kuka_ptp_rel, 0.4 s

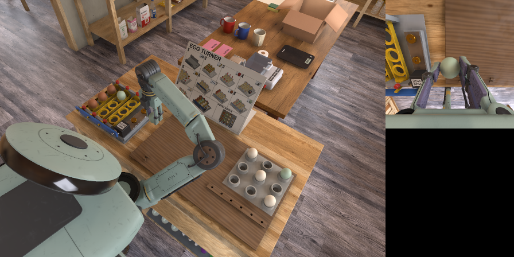R joints 31 119 -60 109 -51 105 80, 524 210 142, 0 0 -100, 19 -98 0, 40. Torso joints 523. Base. Camera 144 -388 985, 44 41 -80, 73 -68 4

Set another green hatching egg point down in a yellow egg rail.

PTP_REL {A1 -18.59, A2 -0.08, A3 -5.33, A4 -8.31, A5 -4.49, A6 1.12, A7 7.85}
GRIP(37.8)
